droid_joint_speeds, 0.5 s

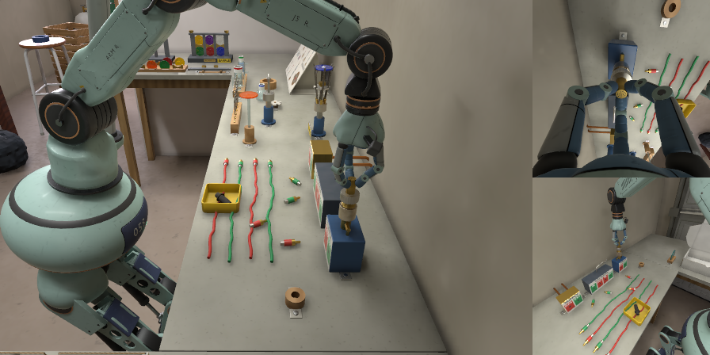R joints 7 30 74 1 66 -169, 562 -70 213, 0 0 -100, -95 33 0, 12, tips 0 -14 146, 13 7 145, -13 7 145. Torso joints 241. Camera 459 -748 618, -9 85 -52, 99 11 0

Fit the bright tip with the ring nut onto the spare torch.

[0.00, 0.01, 0.02, 0.00, -0.03, 0.00, 1.00, 0.000, -0.010, 0.006, 0.013, 0.009, 0.010, -0.014, 0.006, 0.010, 0.000]
